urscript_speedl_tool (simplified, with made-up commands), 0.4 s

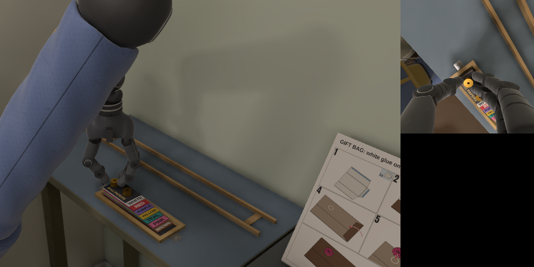R -182 720 1071, 1 100 0, 100 -1 9, 18, tips 0 -21 177, 15 20 179, -15 20 178. Base. Camera 775, 2 48 87, 100 -4 0

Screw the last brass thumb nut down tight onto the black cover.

speedl(in_tool([-0.004, -0.003, 0.001, 0.00, 0.01, -1.33]), a=5)
rq_move(224)
set_thumb([0.000, 0.000, 0.000])
set_index([0.000, 0.000, 0.000])
set_middle([0.000, 0.000, 0.000])
set_base([0.000, 0.000, 0.000])
